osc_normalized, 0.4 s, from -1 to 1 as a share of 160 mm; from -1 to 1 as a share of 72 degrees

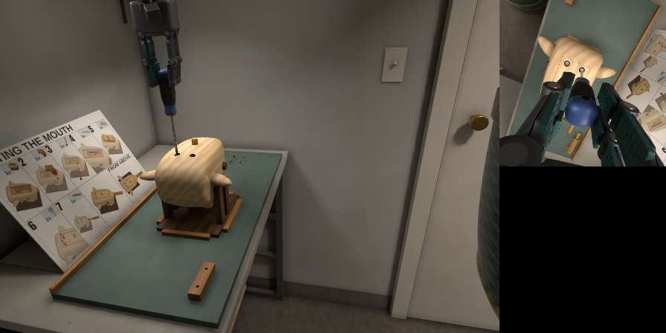R 749 -243 1221, 0 0 -100, 95 30 0, 31. Base. Camera 293 341 1329, 37 -83 -42, -92 -39 -4

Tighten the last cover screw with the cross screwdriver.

[0.021, -0.005, -0.002, 0.002, -0.003, -0.633, 1.00, 0.000, 0.000, 0.000]
